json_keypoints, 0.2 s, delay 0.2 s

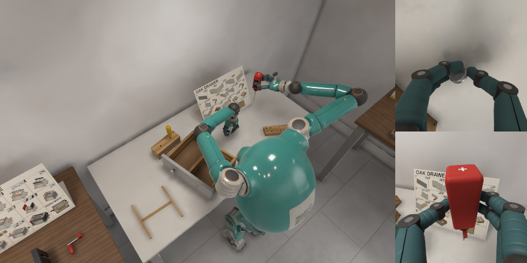R 468 -376 334, 92 26 -30, 28 -96 3, 35, tips 0 -23 143, 12 29 147, -12 29 147. L 428 -143 46, 0 0 -100, -28 -96 0, 14, tips 0 17 144, 12 -4 142, -12 -24 147. Base. Camera -252 625 1403, 48 -35 -80, -61 -79 -2
{"right": {"points": [357.9, -406.9, 370.2, 460.3, -349.7, 333.3, 475.7, -402.0, 335.2], "thumb": [0.0, -22.7, 142.8], "index": [11.5, 29.0, 147.5], "middle": [-11.5, 29.0, 147.4]}, "left": {"points": [427.9, -143.1, 166.5, 423.0, -159.2, 46.4, 432.6, -126.2, 46.5], "thumb": [0.0, 17.2, 144.3], "index": [11.5, -4.3, 141.8], "middle": [-11.5, -24.2, 147.3]}, "base": [0.0, 0.0, 0.000]}

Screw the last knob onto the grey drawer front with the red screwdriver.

{"right": {"points": [357.5, -406.8, 370.8, 462.1, -356.6, 334.2, 473.3, -394.7, 335.6], "thumb": [0.0, 17.3, 118.8], "index": [11.5, -10.9, 129.8], "middle": [-11.5, -10.6, 129.7]}, "left": {"points": [427.8, -143.2, 201.7, 424.9, -152.4, 81.6, 430.6, -133.2, 81.7], "thumb": [0.0, 4.3, 139.2], "index": [11.5, -4.2, 141.9], "middle": [-11.5, -4.7, 141.0]}}
